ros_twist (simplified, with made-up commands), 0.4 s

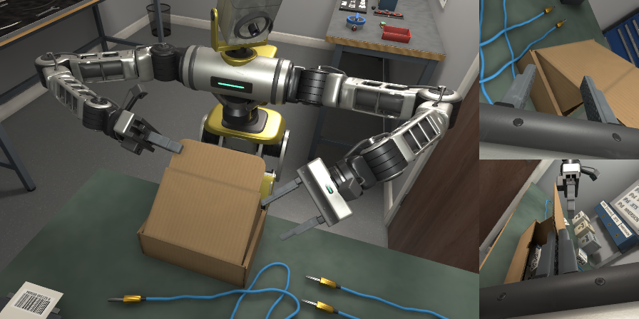R 403 -33 1044, 17 98 -8, 56 -3 83, 2. L 500 201 1018, 41 -74 -53, -61 -66 44, 59. Base. Camera 874 210 1495, -72 -16 -68, -26 96 4

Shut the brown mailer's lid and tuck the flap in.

right_twist: {linear: {x: 0.000, y: 0.000, z: 0.000}, angular: {x: 0.00, y: 0.00, z: 0.00}}
right_gripper: {position: 0.000}
left_twist: {linear: {x: 0.080, y: -0.036, z: 0.003}, angular: {x: -0.37, y: 0.10, z: -0.62}}
left_gripper: {position: 0.080}
cmd_vel: {linear: {x: 0.000, y: 0.000}, angular: {z: 0.000}}
